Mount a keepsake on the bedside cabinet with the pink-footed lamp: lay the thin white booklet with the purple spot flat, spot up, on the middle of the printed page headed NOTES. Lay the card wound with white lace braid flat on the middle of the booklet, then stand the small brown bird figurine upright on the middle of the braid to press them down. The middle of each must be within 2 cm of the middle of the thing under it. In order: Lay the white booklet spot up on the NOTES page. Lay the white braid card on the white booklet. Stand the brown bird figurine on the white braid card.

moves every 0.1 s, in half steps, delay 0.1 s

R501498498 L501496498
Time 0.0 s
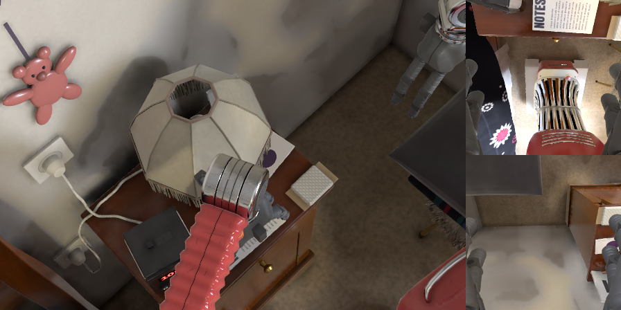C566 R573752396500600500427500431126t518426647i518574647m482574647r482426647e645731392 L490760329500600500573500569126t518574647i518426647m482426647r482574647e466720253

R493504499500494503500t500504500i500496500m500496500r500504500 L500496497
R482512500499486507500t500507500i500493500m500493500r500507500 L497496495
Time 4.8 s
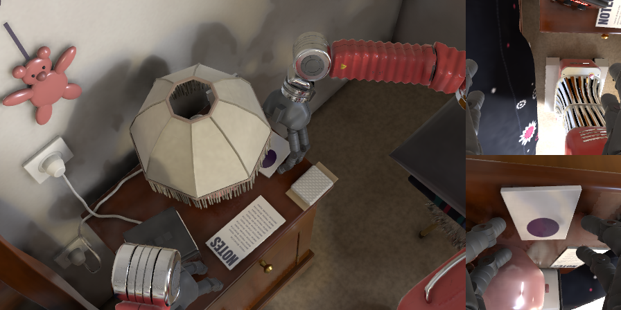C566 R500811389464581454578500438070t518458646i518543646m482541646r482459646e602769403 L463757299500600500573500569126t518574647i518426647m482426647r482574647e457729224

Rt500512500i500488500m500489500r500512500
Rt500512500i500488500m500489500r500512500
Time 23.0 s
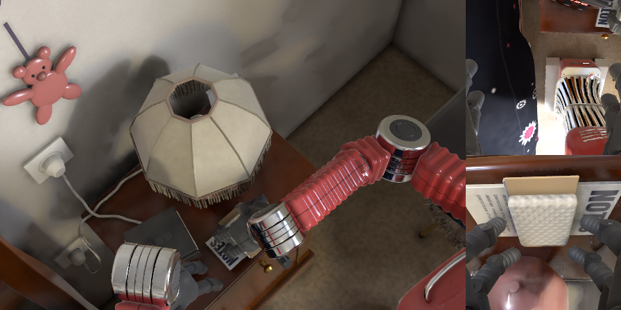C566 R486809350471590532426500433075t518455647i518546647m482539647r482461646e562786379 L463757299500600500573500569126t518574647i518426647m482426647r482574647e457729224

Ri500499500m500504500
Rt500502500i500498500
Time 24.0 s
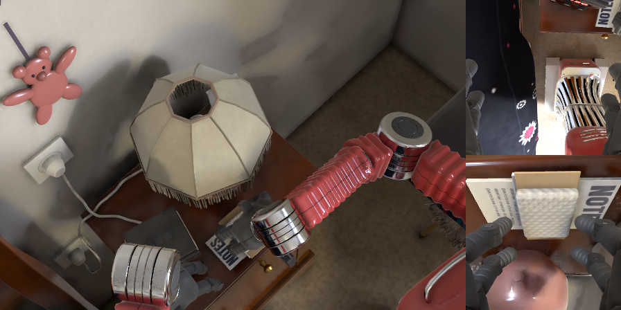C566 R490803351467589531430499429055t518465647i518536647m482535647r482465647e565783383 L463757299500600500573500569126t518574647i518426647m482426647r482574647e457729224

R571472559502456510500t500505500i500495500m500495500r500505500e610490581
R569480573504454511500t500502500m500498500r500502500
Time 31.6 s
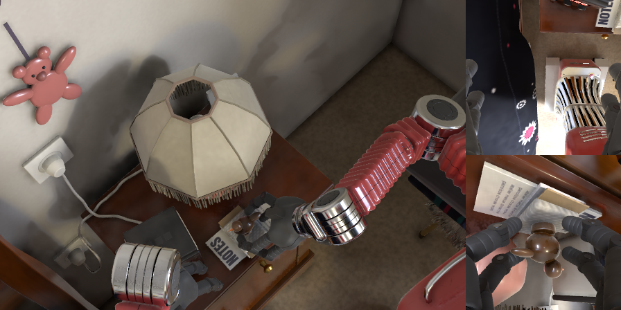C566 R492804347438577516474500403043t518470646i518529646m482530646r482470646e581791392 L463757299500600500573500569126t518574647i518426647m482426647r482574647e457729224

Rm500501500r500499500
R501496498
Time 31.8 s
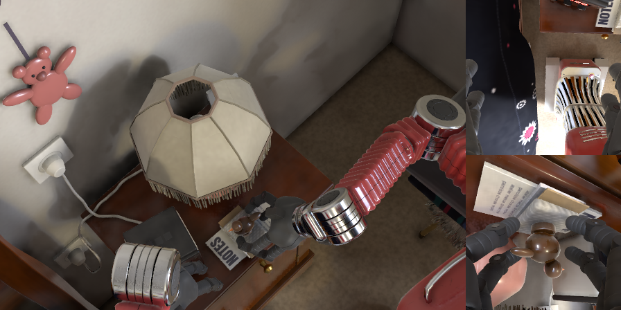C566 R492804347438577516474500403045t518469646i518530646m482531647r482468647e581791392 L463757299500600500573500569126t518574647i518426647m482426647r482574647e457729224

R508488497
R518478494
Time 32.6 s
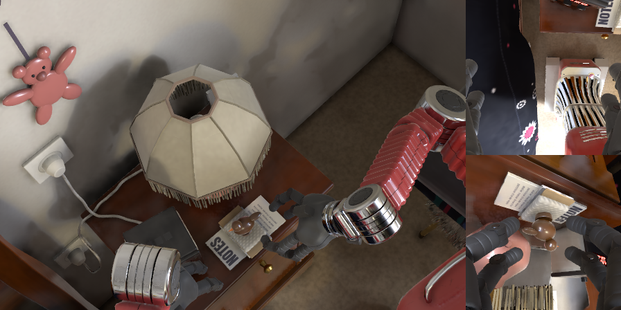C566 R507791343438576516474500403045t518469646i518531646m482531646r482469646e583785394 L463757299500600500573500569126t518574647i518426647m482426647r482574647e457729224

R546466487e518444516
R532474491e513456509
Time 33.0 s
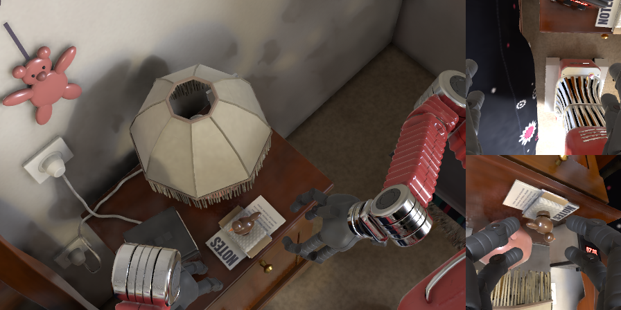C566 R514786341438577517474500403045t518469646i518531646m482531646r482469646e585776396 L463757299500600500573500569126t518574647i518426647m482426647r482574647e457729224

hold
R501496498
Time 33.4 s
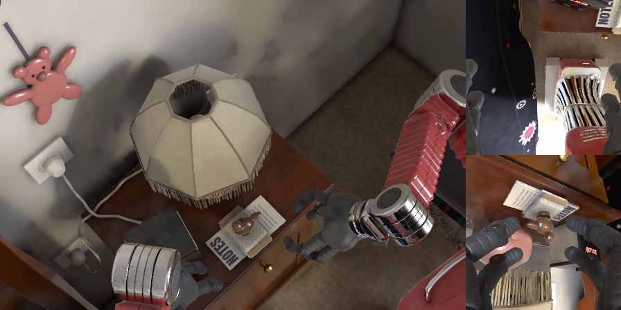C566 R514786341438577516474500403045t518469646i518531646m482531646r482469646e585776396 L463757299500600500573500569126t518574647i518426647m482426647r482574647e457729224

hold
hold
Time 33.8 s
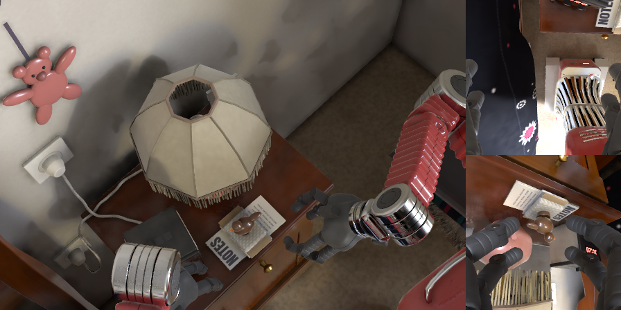C566 R514786341438577516474500403045t518469646i518531646m482531646r482469646e585776396 L463757299500600500573500569126t518574647i518426647m482426647r482574647e457729224

hold
hold
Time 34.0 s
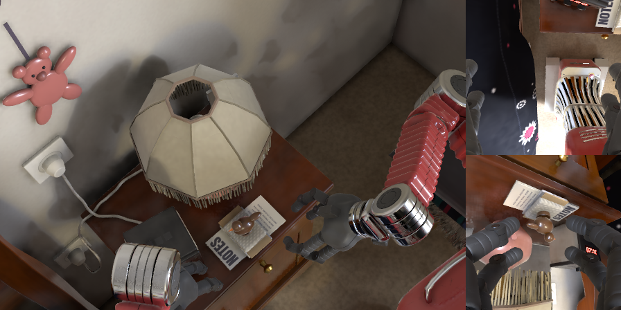C566 R514786341438577516474500403045t518469646i518531646m482531646r482469646e585776396 L463757299500600500573500569126t518574647i518426647m482426647r482574647e457729224

hold
hold
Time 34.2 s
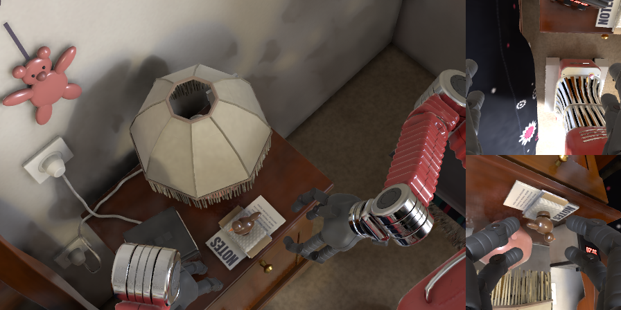C566 R514786341438577516474500403045t518469646i518531646m482531646r482469646e585776396 L463757299500600500573500569126t518574647i518426647m482426647r482574647e457729224

hold
hold
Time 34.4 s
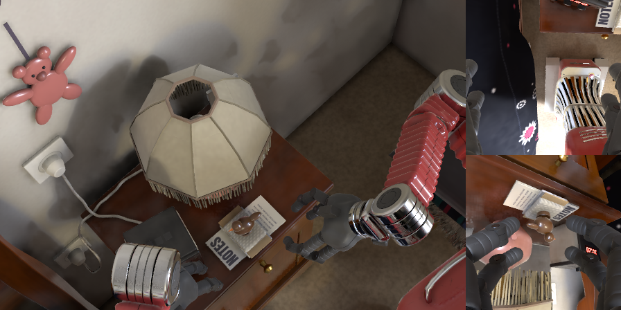C566 R514786341438577516474500403045t518469646i518531646m482531646r482469646e585776396 L463757299500600500573500569126t518574647i518426647m482426647r482574647e457729224

done
